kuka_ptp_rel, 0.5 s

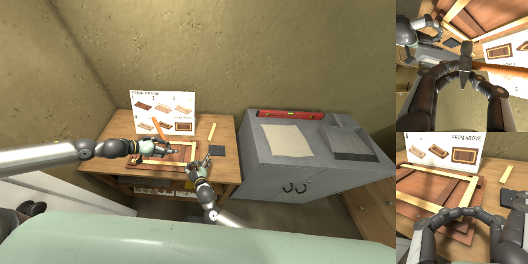R joints 0 16 -67 99 42 -25 95, 460 65 62, 84 34 -42, 40 -92 6, 0, tips 0 -9 129, 23 99 132, 0 5 130, -23 100 131. L joints 78 81 -115 127 -7 -3 -20, 469 192 211, 49 -66 -58, 76 64 -8, 13, tips 0 19 143, 23 -12 145, 0 -12 145, -23 -71 146. Torso joints 866. Base. Head 5 52. Camera 128 10 766, 62 5 -79, 8 -100 0

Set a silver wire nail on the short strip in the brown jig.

R: PTP_REL {A1 -0.37, A2 -1.05, A3 -0.31, A4 -0.94, A5 0.80, A6 0.67, A7 -0.39}
R: SET_index({index_x 0.0, index_y 3.5, index_z -3.5})
R: SET_ring({ring_x 0.0, ring_y 2.8, ring_z -3.0})
L: PTP_REL {A1 -0.01, A2 0.08, A3 -0.01, A4 0.01, A5 0.02, A6 0.07, A7 -0.05}
L: GRIP(0.0)
